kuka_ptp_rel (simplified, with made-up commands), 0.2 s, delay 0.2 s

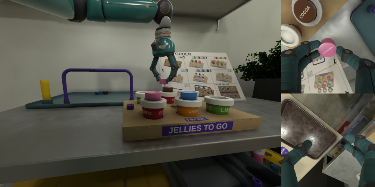R joints 153 80 -96 110 125 -97 -31, 420 -207 240, 0 0 -100, -1 100 0, 67, tips 0 -43 145, 12 42 146, -12 42 147. L joints 127 82 -91 100 -78 83 140, 546 286 117, 14 2 -99, -10 100 0, 30, tips 0 24 145, 12 -23 147, -12 -23 147. Torso joints 389. Base. Head 43 9. Camera 164 63 122, 72 67 -16, 68 -73 0

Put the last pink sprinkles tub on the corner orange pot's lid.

R: PTP_REL {A1 -0.18, A2 -0.06, A3 -0.08, A4 0.08, A5 -0.06, A6 0.18, A7 0.01}
R: GRIP(67.8)
L: PTP_REL {A1 0.90, A2 -4.90, A3 0.15, A4 -1.11, A5 0.47, A6 -0.46, A7 2.71}
L: GRIP(15.4)
SET_torso({t1 1.0})
